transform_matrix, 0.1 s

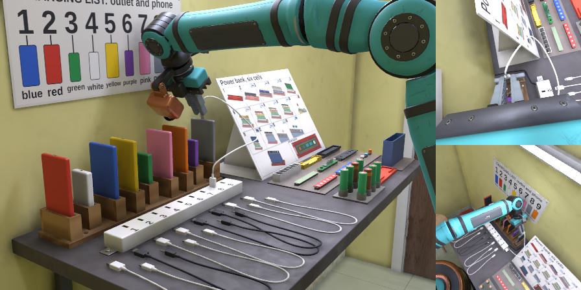R 837 -25 194, 11 -55 -83, -98 -19 -1, 11. Base. Camera -55 753 384, 71 -67 -23, -69 -73 -1
matrix: 0.153 -0.982 0.110 0.837 -0.815 -0.188 -0.548 -0.025 0.558 -0.006 -0.830 0.194; gripper: 0.011
base: 0.000 0.000 0.000

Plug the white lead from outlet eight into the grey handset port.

matrix: 0.155 -0.982 0.105 0.837 -0.818 -0.187 -0.543 -0.025 0.553 -0.002 -0.833 0.186; gripper: 0.000
